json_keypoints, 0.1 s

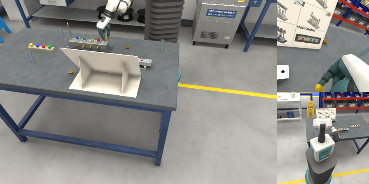R 529 -569 1000, 2 4 -100, 54 -84 -2, 6, tips 15 31 124, 16 59 125, 7 45 63, -10 42 56, -22 41 51. Base. Camera 1728 -549 1663, -69 12 -71, 17 99 1
{"arm": {"points": [527.3, -573.9, 1119.9, 522.3, -558.4, 1000.3, 536.4, -580.5, 999.7], "thumb": [15.0, 30.8, 124.2], "index": [16.1, 59.1, 125.2], "middle": [6.6, 45.0, 63.1], "ring": [-9.7, 42.2, 56.1], "little": [-21.9, 41.4, 50.8]}, "base": [0.0, 0.0, 0.000]}

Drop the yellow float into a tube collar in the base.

{"arm": {"points": [508.1, -603.9, 1121.9, 517.2, -585.7, 1003.2, 525.3, -604.0, 1002.7], "thumb": [18.0, 42.8, 121.2], "index": [17.1, 49.1, 122.2], "ring": [-10.7, 43.2, 56.0], "little": [-21.2, 40.7, 51.3]}, "base": [-0.1, -0.2, 0.000]}
